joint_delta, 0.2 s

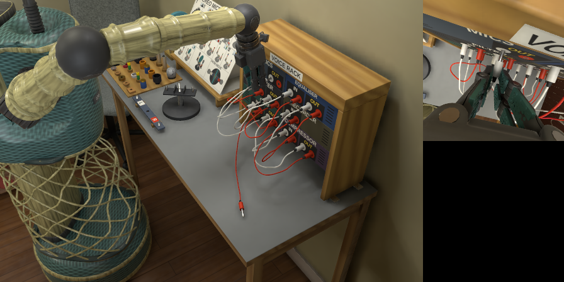R joints 134 28 56 95 -55 -67 12, 785 -54 1098, 18 14 -97, 64 -77 0, 14. Torso joints 529. Camera 836 -1208 1827, -13 75 -65, 99 15 -3

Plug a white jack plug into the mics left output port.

R495499504498488532506486 T501
